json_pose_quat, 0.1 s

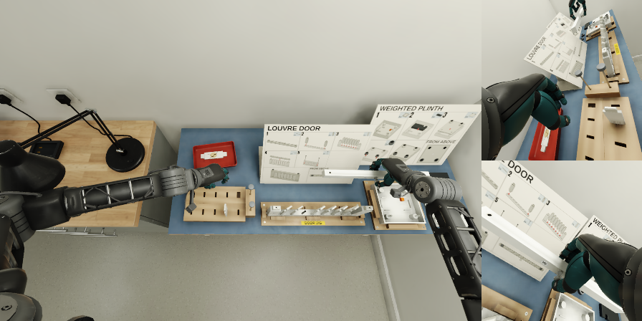R 587 -398 1001, 1 0 -100, 96 27 1, 38, tips 15 19 124, 24 73 125, 6 72 125, -10 43 56. L 412 160 982, 7 -2 -100, -76 65 -7, 24, tips 15 -27 124, 23 -66 125, 6 -66 125, -10 -40 67. Base. Head 16 67. Camera 216 16 1733, 38 10 -92, 27 -96 0
{"right": {"position": [0.587, -0.398, 1.001], "rotation": [0.003, 0.605, 0.796, 0.001], "gripper": 0.038, "thumb": [0.015, 0.019, 0.124], "index": [0.024, 0.073, 0.125], "middle": [0.006, 0.072, 0.125], "ring": [-0.010, 0.043, 0.056]}, "left": {"position": [0.412, 0.160, 0.982], "rotation": [0.025, -0.416, 0.908, -0.025], "gripper": 0.024, "thumb": [0.015, -0.027, 0.124], "index": [0.023, -0.066, 0.125], "middle": [0.006, -0.066, 0.125], "ring": [-0.010, -0.040, 0.067]}, "base": [0.000, 0.000, 0.000], "head": [0.272, 1.170]}

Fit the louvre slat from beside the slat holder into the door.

{"right": {"position": [0.587, -0.398, 1.002], "gripper": 0.024, "thumb": [0.016, 0.032, 0.122], "index": [0.023, 0.067, 0.124], "middle": [0.006, 0.067, 0.124]}, "left": {"position": [0.393, 0.139, 0.988], "rotation": [0.045, -0.330, 0.943, 0.001], "thumb": [0.015, -0.028, 0.124]}}
